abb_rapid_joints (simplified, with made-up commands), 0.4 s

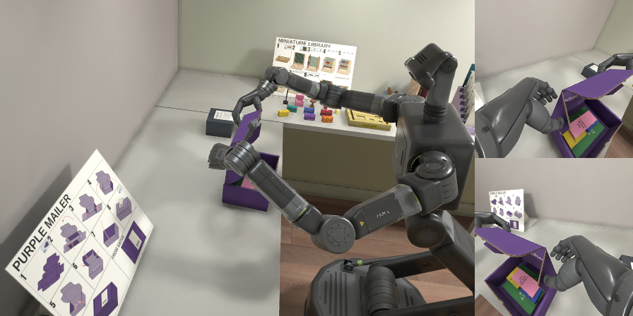R joints 83 34 -54 80 90 -61 37, 633 -70 967, -17 68 -71, 97 25 0, 43, tips 14 18 124, 21 76 125, 4 76 126, -12 76 122, -28 78 110. L joints 74 34 -28 71 86 -79 20, 637 182 966, -20 -68 -71, -96 28 0, 43, tips 14 -17 124, 21 -76 125, 4 -76 126, -13 -76 122, -28 -78 109. Torso joints 181. Base. Camera 463 1190 1658, 13 -82 -56, -97 -21 9
T_ROB_R: MoveAbsJ [83.3,34.2,-53.8,79.6,89.6,-60.6,37.2], v10, fine, tool0;
T_ROB_R: g_MoveTo 42.8;
T_ROB_R: Set_thumb [14.1,18.0,124.4];
T_ROB_R: Set_index [21.4,75.5,125.5];
T_ROB_R: Set_middle [4.0,76.0,125.6];
T_ROB_R: Set_ring [-12.1,76.0,121.6];
T_ROB_R: Set_little [-27.5,78.2,109.5];
T_ROB_L: MoveAbsJ [74.0,33.9,-28.5,71.1,86.2,-79.3,20.1], v10, fine, tool0;
T_ROB_L: g_MoveTo 43.4;
T_ROB_L: Set_thumb [13.9,-17.4,124.1];
T_ROB_L: Set_index [21.3,-75.7,125.1];
T_ROB_L: Set_middle [3.9,-75.9,125.7];
T_ROB_L: Set_ring [-12.9,-75.9,121.8];
T_ROB_L: Set_little [-27.5,-78.3,109.5];
Set_torso [180.7];
Set_base [0.0,0.0,0.0];

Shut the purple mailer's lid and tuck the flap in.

T_ROB_R: MoveAbsJ [84.1,30.1,-54.0,76.2,90.6,-61.7,34.1], v80, fine, tool0;
T_ROB_R: g_MoveTo 42.6;
T_ROB_R: Set_thumb [16.0,18.3,124.4];
T_ROB_R: Set_middle [4.0,76.2,125.7];
T_ROB_R: Set_ring [-12.1,75.4,121.6];
T_ROB_R: Set_little [-27.6,77.6,109.4];
T_ROB_L: MoveAbsJ [75.2,30.9,-29.6,69.8,86.4,-80.0,18.8], v80, fine, tool0;
T_ROB_L: g_MoveTo 42.7;
T_ROB_L: Set_thumb [15.9,-18.4,124.1];
T_ROB_L: Set_index [21.1,-76.1,125.0];
T_ROB_L: Set_middle [3.9,-76.0,125.6];
T_ROB_L: Set_ring [-13.2,-75.2,121.8];
T_ROB_L: Set_little [-28.1,-77.7,109.4];
Set_base [0.1,0.0,0.0];
